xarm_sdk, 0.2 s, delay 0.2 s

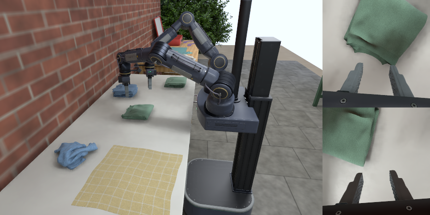R 501 -103 936, -1 19 -98, 30 -94 -18, 46. L 618 30 937, -1 8 -100, -37 93 8, 46. Base. Camera 178 1185 1457, 17 -87 -46, -98 -18 -3
right.set_servo_cartesian([500.6, -102.9, 936.1, -169.3, -2.5, 17.3])
right.set_gripper_position(355)
left.set_servo_cartesian([618.3, 29.9, 936.7, 175.4, 1.4, -158.6])
left.set_gripper_position(353)
base.move(0.0, 0.0, 0.0)

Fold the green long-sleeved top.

right.set_servo_cartesian([490.9, -82.1, 902.4, -164.0, -1.6, 6.0])
left.set_servo_cartesian([616.5, -2.6, 901.0, 172.9, 1.3, -170.8])
base.move(-0.1, 0.2, 0.0)
